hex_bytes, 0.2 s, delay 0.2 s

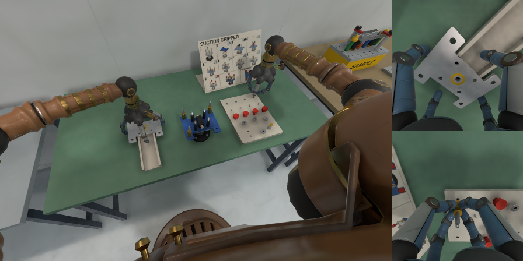R 358 699 747, 0 100 0, -46 0 -89, 14, tips 0 -17 178, 17 0 177, 0 17 178, -17 0 178. L -278 734 507, 0 100 0, 30 0 -95, 138, tips 0 83 179, 98 0 179, 0 -75 179, -99 0 179. Camera 769, 0 83 55, 100 0 0

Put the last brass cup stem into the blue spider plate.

79999068E80E8018FAFF68008008008008008008008008008008008007FF8008008008008006AE8007DE800800800800800860800800800800
